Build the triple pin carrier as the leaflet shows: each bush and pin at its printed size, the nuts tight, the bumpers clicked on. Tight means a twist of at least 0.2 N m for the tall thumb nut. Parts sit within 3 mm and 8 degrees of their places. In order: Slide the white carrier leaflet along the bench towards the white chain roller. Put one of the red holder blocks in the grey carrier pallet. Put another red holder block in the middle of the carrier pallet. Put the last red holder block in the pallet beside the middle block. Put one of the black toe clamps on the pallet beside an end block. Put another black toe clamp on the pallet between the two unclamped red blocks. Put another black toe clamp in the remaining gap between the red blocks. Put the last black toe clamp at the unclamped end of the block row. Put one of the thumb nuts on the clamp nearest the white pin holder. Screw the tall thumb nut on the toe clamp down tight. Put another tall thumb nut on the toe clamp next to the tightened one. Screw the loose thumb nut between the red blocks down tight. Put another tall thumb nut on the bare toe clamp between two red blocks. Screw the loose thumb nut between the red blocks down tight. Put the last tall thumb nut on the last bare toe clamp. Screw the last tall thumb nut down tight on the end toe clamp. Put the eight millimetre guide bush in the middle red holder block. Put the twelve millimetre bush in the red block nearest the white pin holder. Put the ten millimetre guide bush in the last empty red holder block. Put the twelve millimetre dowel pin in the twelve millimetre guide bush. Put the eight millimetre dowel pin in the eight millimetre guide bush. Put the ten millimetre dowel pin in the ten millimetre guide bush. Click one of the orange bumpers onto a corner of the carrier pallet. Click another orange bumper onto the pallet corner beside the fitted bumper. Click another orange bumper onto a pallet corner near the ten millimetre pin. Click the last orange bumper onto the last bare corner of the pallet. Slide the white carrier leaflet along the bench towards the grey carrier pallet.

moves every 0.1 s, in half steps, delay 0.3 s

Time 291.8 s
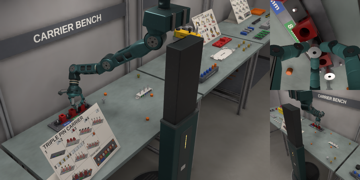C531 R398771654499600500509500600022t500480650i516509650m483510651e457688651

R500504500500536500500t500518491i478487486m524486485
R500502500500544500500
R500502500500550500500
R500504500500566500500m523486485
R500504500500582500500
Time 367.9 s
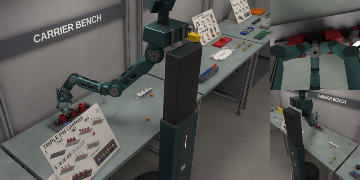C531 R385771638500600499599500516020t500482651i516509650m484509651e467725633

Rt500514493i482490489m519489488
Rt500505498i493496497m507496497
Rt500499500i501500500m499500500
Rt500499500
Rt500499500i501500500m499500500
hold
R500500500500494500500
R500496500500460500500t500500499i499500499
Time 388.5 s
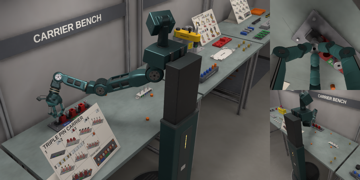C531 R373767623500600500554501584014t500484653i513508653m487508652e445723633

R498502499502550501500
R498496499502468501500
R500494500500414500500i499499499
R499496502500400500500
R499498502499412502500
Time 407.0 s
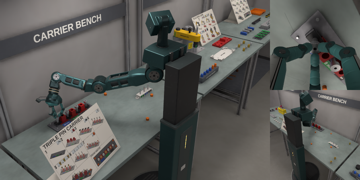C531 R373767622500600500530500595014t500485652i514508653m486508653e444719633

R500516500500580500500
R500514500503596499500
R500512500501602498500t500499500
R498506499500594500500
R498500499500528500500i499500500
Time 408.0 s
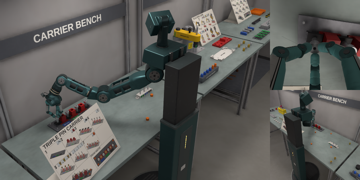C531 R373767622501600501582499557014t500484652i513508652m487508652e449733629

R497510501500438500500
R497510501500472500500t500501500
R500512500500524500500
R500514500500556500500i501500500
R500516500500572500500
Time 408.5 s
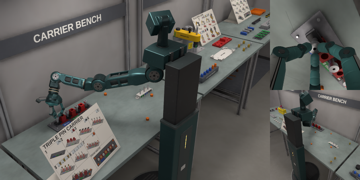C531 R373767622500600500526500596014t500484652i513507652m486508652e443716633

R500516500501588498500
R498514499501598498500
R498510499500602500500m500500501
R498504499500566500500i501500501
R498498499502486501500m500500501
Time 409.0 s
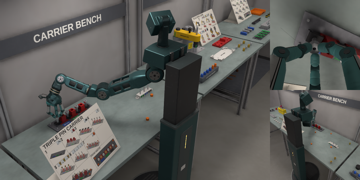C531 R373767623500600500577500563014t500485652i513508652m487508652e448730631

R498494499502424501500
R499496502499402502500
R499498502499406502500
R499502502499422502500
R498506499500434500500
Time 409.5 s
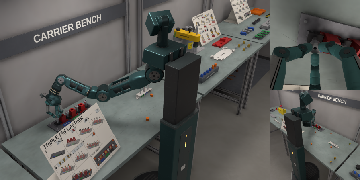C531 R373767622500600500570500571014t500485652i514508653m487508653e448729631

R498510499500452500500
R499512502500498500500i499500499
R499514504500542500500
R499516502500564500500
R498516499500580500500
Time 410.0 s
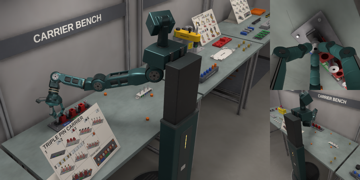C531 R373767622500600500527500596014t500485652i514508653m487508653e443715633

R498516499500594500500t500499500
R498512499500602500500
R498508499500596500500
R498502499500528500500
R498496499502446501500i500500501
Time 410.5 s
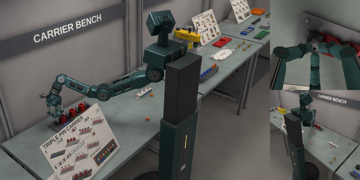C531 R373767622500600500583500556014t500485652i513508652m487507652e449731630

R497494501502408501500
R499496504499402502500
R499500502497414501500
R500506500499430502500
R497508501499438502500
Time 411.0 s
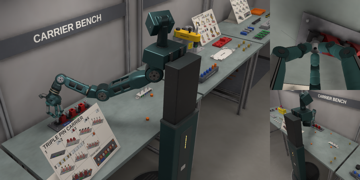C531 R373767623500600500563499577014t500484652i513508653m487508653e447728631

R499510502500472500500
R499514502500524500500
R499516502501554498500
R498516499501570498500
R498516499500588500500t500501500i500500499
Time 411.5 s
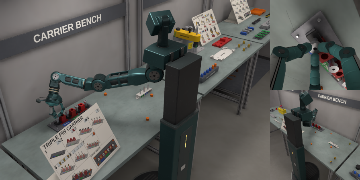C531 R373767622499600500530500595014t500484652i513508653m487508653e443716633

R498514499500600500500
R498510499500604500500
R496504499500566500500
R498498499502484501500
R498496499502424501500m499501500
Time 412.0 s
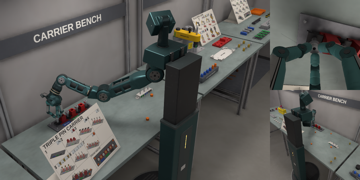C531 R373767623500600499588500548014t500484652i513508652m487507652e449732630

R497496501499404502500
R499498502499406502500i500500501
R499502502499422502500
R498506499499436502500m501500500
R500508500500450500500
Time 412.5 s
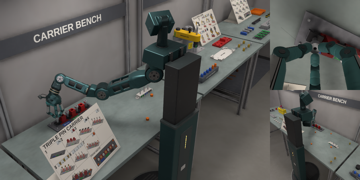C531 R373767622500600500564500577014t500485652i514508652m486508652e448729631

R499510502500494500500
R499512502500540500500
R499514502500562500500i499500499
R500516500501578498500
R500516500501594498500
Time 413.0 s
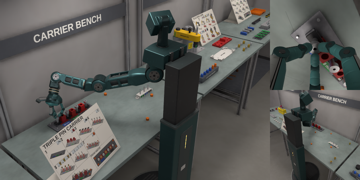C531 R373767622499600500534500594014t500485652i514508653m486508652e443717633

R498512499500602500500
R498508499500600500500t500499500m500500501
R498506499500568500500i499499500
R498506499502528501500
hold
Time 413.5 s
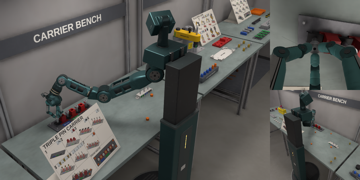C531 R373767622500600500591500541014t500485652i514508652m487508652e450733629

Rt500500501
R498506499499500502500
R498502499500468500500m500500501
R498496499500426500500
R497496501500404500500
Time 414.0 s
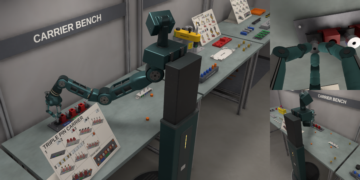C531 R373767622500600500598500521014t500485653i514508652m487508652e451736626

R499496502499400502500
R499500502499414502500m500500499
R500504500499430502500t500500499
R497508501499438502500
R497510501500464500500
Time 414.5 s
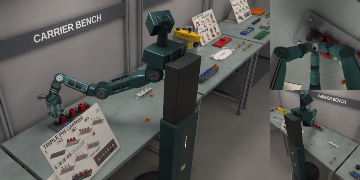C531 R373767622500600500552500585014t500484653i513507652m487508653e446725632

R499512502500514500500
R499514502498550499500
R500516500499568497500i501500501
R500516500501586498500
R500514500501598498500m501499501
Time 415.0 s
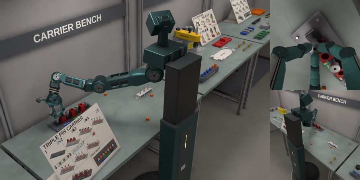C531 R373767622499600500538500593014t500484652i513507652m486508652e444719633

R501510498500604500500
R501506498500580500500t500501501
R498500499500502500500i501501501
R498496499502432501500
R497496501501404503500
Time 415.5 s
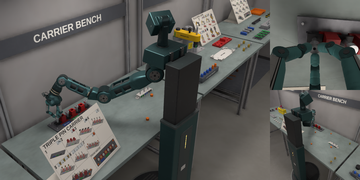C531 R373767622500600500593500536014t500484652i513507652m487508652e450734628

R499498502499404502500
R499502502497420501500t500499499i499500499
R500506500499434502500m500500499
R499508502500444500500
R497510501500484500500
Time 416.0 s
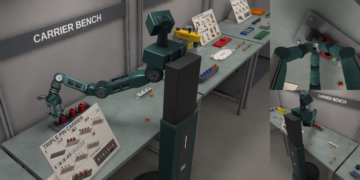C531 R373767622500600500553500585014t500485653i514508653m487508653e447727632

R497512501500532500500
R500514500500558500500
R500516500500574500500m500500501
R498514499501592498500
R498512499501602498500i501500501
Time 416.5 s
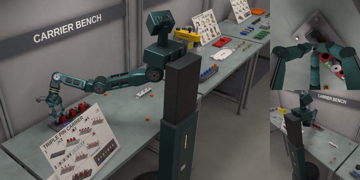C531 R373768623500600500548500588014t500484652i513507652m487508652e445724633

R498508499500602500500t500501500
R498502499499550502500t500501501
R498496499501468503500
R498496499502416501500m500500501
R499496502500400500500
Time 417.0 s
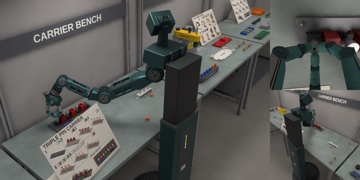C531 R373767622500600499595500532014t500485652i513508653m487508652e450735627

R499498502497410501500
R500504500497428501500t500500499m500500499
R500508500499438502500
R499510502500456500500
R497512501500502500500
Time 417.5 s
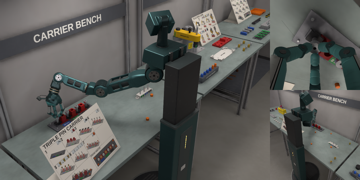C531 R373767622500600500549500587014t500485653i514508653m487508653e446725632

R498514499500546500500
R500516500501566498500
R500516500501580498500t500499501m501500501
R500516500501596498500
R500512500500604500500
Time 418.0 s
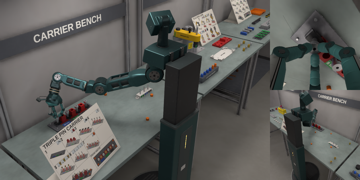C531 R373767623499600500547501588014t500485652i513507652m486508652e445722633

R498508499500590500500
R498502499500518500500
R498496499502442501500
R497496501502406501500
R499498502499402502500
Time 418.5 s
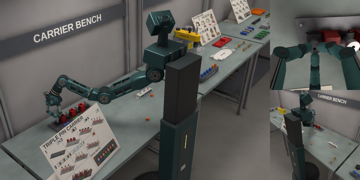C531 R373767622500600500595500531014t500485653i513508653m487508652e450735627

R499500502497418501500
R500504500497432501500
R497508501500440500500
R497510501500474500500
R499514502500524500500
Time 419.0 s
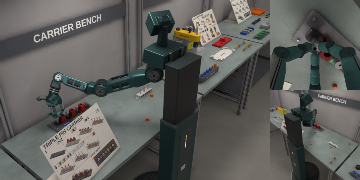C531 R373767622500600500545500589015t500484653i514508653m487508653e446724632

R499516502500554500500
R498516499500570500500i499500500
R498516499501588498500t500501499
R498514499501600498500m499500500
R498510499502604501500i499500499
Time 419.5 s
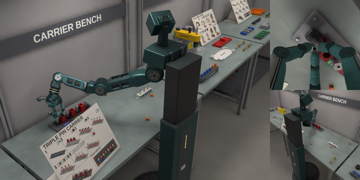C531 R373767623500600500551500586014t500484653i514508653m487507652e445723633

R498504499501566503500
R498498499499486502500t500501500
R498494499500424500500
R497496501502402501500
R499498502499406502500
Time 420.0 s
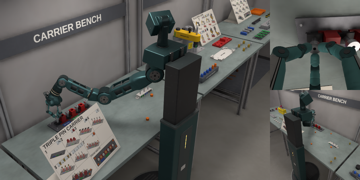C531 R373768622500600500594500534014t500485652i514508652m487508652e451735627

R500502500497424501500
R498506499499436502500
R499508502500448500500i500500501
R499510502500494500500t500499500
R499512502500540500500m501500501
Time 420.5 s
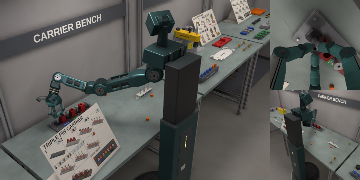C531 R373767622500600500541500591014t500485652i513508652m486508652e445723633

R500516500500560500500
R500516500501578498500
R500516500501594498500
R500514500500602500500i501501501
R500510500500598500500
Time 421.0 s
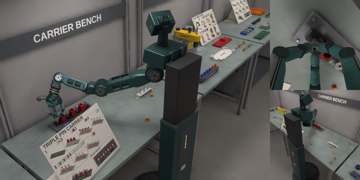C531 R373767623499600500556500583014t500485652i513507652m486508652e446724632

R498504499500534500500
R498498499500454500500
R497496501500412500500i501501500
R497498501499402502500
R499500502499412502500i500500499
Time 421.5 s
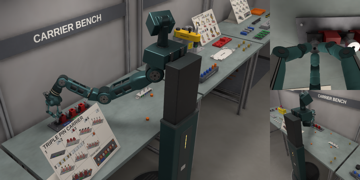C531 R373767622501600500592499540014t500484652i513508653m487507653e450735627

R500504500499428502500m500500499
R500508500499440502500
R499508502500454500500
R499508502500476500500
hold
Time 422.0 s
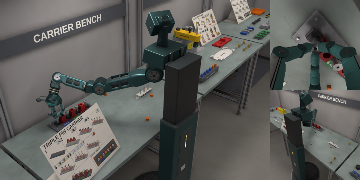C531 R373767622500600500536500593015t500484652i514508652m487508652e445722633

Ri499500501
hold
R497510501501512498500
R497512501501538498500m501500501
R500514500500558500500
R500516500500570500500
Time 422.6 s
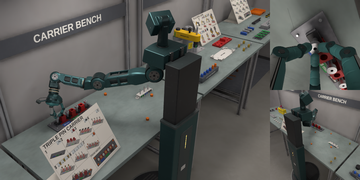C531 R373767622499600500520500598014t500484652i513508652m486508652e442714634

R500516500498584499500
R498516499500598500500t500501500
R499512497501602498500
R496506499500578500500
R496500499500502500500t500501500
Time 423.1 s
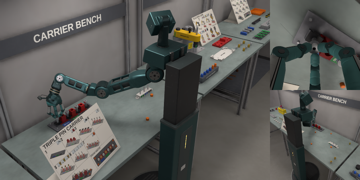C531 R373768623500600499575501566014t500484652i513507652m487507652e449732630

R498496499502432501500i501500500m500500501
R497496501501404503500
R497498501499404502500m500500499
R499502502497420501500m500500499
R500506500499434502500
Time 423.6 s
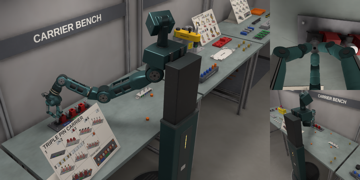C531 R373767622501600500579499561014t500485652i513508653m487508653e448730630

R499508502500444500500
R497510501500482500500
R499512502500530500500
R500516500500556500500
R500516500500572500500t500499500
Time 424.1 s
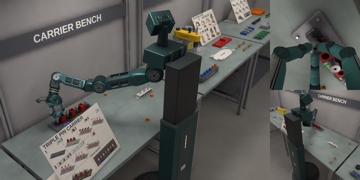C531 R373767622500600500526500597014t500485652i513508652m487508652e443716633

R500516500501590498500
R498514499499600497500m500500501
R498510499500604500500
R498504499500558500500
R498498499500476500500
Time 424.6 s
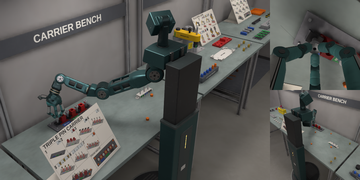C531 R373768623500600500579500562014t500485652i513508652m487508652e449732629

R497496501502420501500
R499496502501402503500
R499498502499408502500
R500502500497426501500
R500506500500438500500
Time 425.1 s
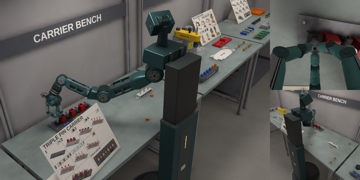C531 R373767622501600500581499558015t500484652i514508653m487508653e449732630

R499510502500452500500
R497512501500496500500
R497514501500540500500i499500500
R500516500500560500500
R498516499500578500500t500501500
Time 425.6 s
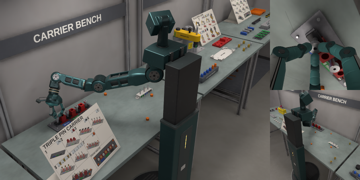C531 R373767622500600500527500596015t500484652i514508652m487508653e443716633

R498516499500594500500
R498514499500602500500
R498508499500598500500
R498502499500534500500
R498498499500454500500
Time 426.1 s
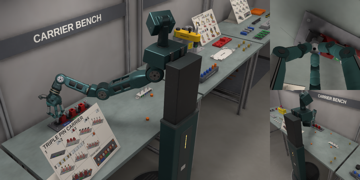C531 R373768623500600500576500565014t500484652i513508652m487508652e449731630

R497496501500412500500
R497498501499402502500
R499500502499412502500
R500504500499430502500
R499508502499440502500
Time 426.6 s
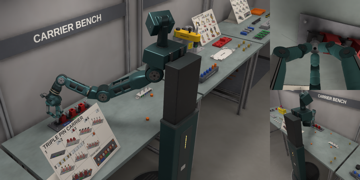C531 R373767622501600500578499563014t500485652i513508653m487508653e448731630

R499510502500464500500
R497512501500512500500
R497516501500548500500
R500518500500566500500
R500518500501582498500
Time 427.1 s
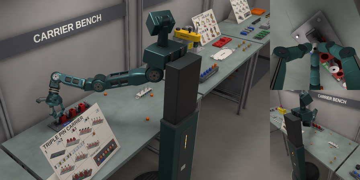C531 R373767622500600500527500596014t500485652i513508652m487508653e443716633

R500516500501596498500t500499500
R500512500501604498500
R500508500500586500500i501500501
R498502499499510502500
R498496499500436500500
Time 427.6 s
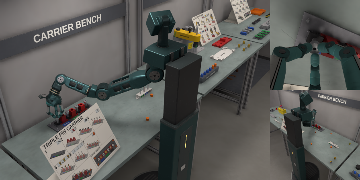C531 R373768622500600500579500561014t500485652i513507652m486508652e449732630

R497496501500406500500
R497498501499404502500
R499502502499418502500
R500506500499434502500i500500499
R499510502499442502500
